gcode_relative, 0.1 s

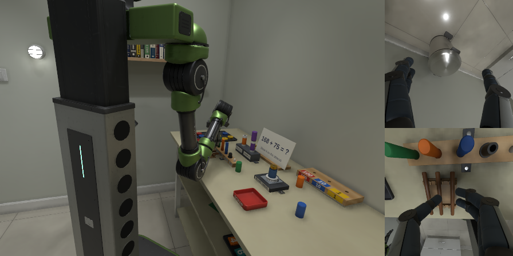R 482 -172 863, 4 5 -100, -64 -76 -7, 26, tips 0 -22 146, 12 21 147, -12 21 147. L 442 585 643, -15 25 -96, -95 23 21, 126, tips 0 75 145, 12 -74 147, -12 -74 147. Base. Camera -537 -591 1292, 84 46 -30, 49 -87 5

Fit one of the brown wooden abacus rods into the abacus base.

T1 G91 G1 X-1.4 Y0.2 Z-1.9 A0.0 B0.0 C-0.2 S24.8
T1 M100 (thumb) 0.0 2.1 0.0
T1 M100 (index) 0.0 -2.6 -0.3
T1 M100 (middle) 0.0 -2.6 -0.3
